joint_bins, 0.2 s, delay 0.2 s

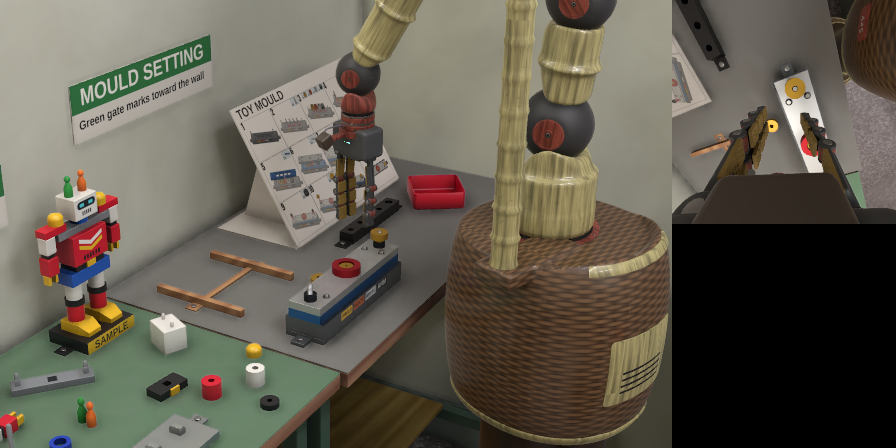R joints -25 -6 39 118 -1 29 115, 370 157 153, 0 -1 -100, -100 -1 0, 50. Torso joints 343. Base. Camera -1071 1474 1017, 68 -60 -42, -66 -75 0

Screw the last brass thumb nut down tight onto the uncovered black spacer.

124 131 128 124 127 128 79 96 128 128 128 128
